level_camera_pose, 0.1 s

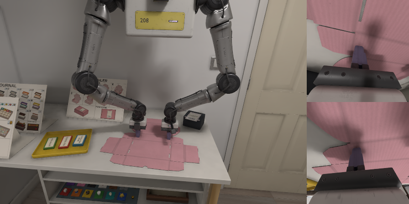R -76 586 911, 0 100 0, 100 0 -9, 0. L 108 586 895, 0 100 0, -100 0 9, 0. Base. Camera 1401, 1 38 93, 100 -3 0
R481646478500600500600500491000 L527646474500600500400500509000 B500500500

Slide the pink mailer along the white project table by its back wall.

R481647479500600500600500492000 L528647476500600500400500508000
